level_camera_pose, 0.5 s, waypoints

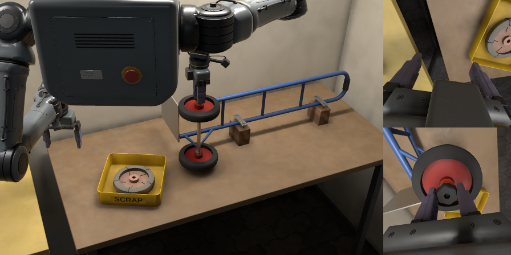R 30 932 1493, 0 100 0, 24 0 -97, 38. L -425 1026 1346, 0 100 0, 100 0 -1, 94. Base. Camera 1242, 0 58 81, 100 0 0
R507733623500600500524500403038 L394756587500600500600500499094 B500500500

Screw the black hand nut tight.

R507733623500600500424500435030
